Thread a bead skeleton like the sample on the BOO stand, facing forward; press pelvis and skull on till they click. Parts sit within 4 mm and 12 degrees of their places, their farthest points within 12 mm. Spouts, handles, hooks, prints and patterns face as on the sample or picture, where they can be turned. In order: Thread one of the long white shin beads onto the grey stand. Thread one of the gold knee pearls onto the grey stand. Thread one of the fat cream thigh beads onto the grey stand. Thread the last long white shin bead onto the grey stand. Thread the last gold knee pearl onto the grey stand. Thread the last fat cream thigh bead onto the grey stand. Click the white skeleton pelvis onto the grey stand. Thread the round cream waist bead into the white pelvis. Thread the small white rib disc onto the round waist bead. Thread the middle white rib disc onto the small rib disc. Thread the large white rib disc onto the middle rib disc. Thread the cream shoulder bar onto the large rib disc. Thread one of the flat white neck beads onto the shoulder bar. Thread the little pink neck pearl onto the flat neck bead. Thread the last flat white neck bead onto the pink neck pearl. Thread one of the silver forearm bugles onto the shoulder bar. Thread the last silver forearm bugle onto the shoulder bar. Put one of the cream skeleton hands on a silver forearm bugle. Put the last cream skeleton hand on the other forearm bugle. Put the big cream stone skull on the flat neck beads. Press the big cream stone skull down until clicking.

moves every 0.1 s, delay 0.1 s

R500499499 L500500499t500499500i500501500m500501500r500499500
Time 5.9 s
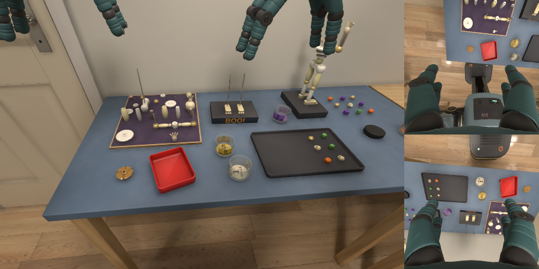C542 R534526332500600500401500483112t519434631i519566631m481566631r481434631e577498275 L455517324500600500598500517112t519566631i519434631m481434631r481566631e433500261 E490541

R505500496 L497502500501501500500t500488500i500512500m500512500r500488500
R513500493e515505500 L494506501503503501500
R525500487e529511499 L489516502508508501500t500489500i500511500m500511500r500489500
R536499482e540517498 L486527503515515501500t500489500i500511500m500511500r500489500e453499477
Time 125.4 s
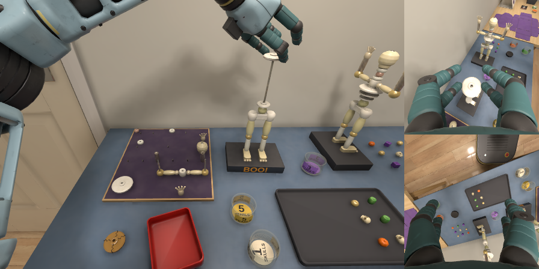C537 R596525283500600500406500534112t519434631i519566631m481566631r481434631e607507217 L540522354571562533542500409035t519526631i519474631m481474631r481526631e435519311 E520537

L499523499
L499530499m500504499
L499537499
L499539499r500496499
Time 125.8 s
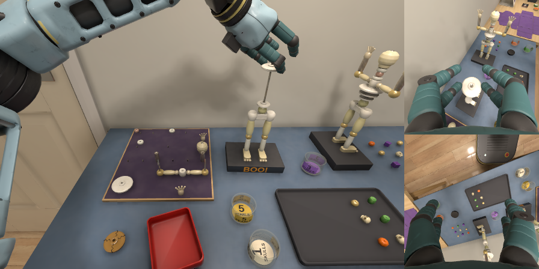C537 R596525283500600500406500534112t519434631i519566631m481566631r481434631e607507217 L540527354571562533542500409035t519526631i519474631m481474631r481526631e432520312 E520537

L499537499
L499533499
L499526499
L499519499
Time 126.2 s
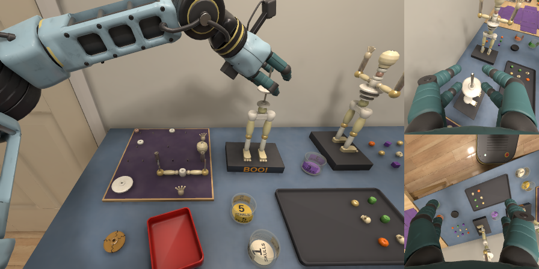C537 R596525283500600500406500534112t519434631i519566631m481566631r481434631e607507217 L540540354571562533542500409035t519526631i519474631m481474631r481526631e429524313 E520537

L499512499
hold
hold
hold
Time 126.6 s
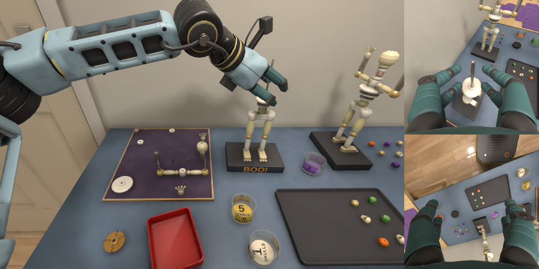C537 R596525283500600500406500534112t519434631i519566631m481566631r481434631e607507217 L540545354571562533542500409035t519526631i519474631m481474631r481526631e428526314 E520537

hold
Lt500506500i500494500m500497499r500502500
L499499499m500495499r500503500
Lm500495499r500504500
Lm500496500r500504500
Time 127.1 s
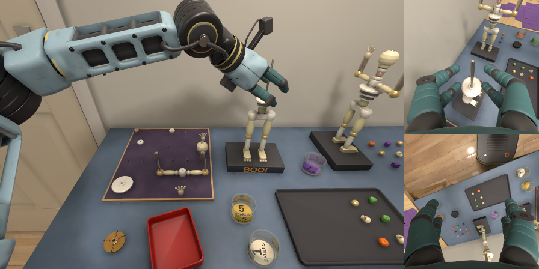C537 R596525283500600500406500534112t519434631i519566631m481566631r481434631e607507217 L540545354571562533542500409040t519528631i519472631m481473631r481527631e428526314 E520537

Lm500498501
hold
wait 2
L496498498
L490496496
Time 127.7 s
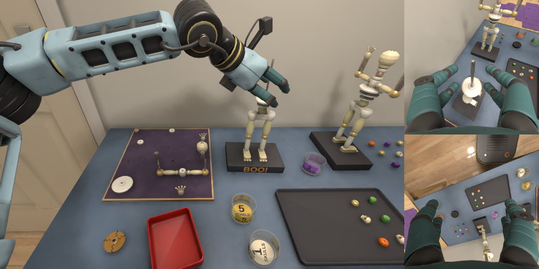C537 R596525283500600500406500534112t519434631i519566631m481566631r481434631e607507217 L540545354571562533542500409047t519531631i519469631m481469631r481531631e428526314 E520537

L479499493500501500500e481502494
L466506490500503500500e468509491
L455514487500505500500t500505500i500495500m500495500r500506500e457517487
L448521484500508500500e451525484
